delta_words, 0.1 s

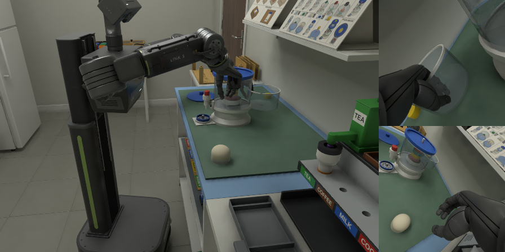R 114 312 880, 0 100 0, 75 0 67, 19, tips 13 24 104, 20 55 105, 6 56 105, -8 34 55, -18 33 50. L 312 535 1478, 21 98 -3, -90 21 38, 0, tips 14 -30 104, 19 -42 105, 4 -40 104, -12 -40 103, -23 -48 91. Base. Camera 603, 0 43 90, 100 1 0

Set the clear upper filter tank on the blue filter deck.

R left 1 tipaway 0 open 1t500500500m500500500r500500500l500500499 L left 13 up 50 away 18 ccw 3 open 1t500483493i498507497m500503498r501505497l500499500 B500500500
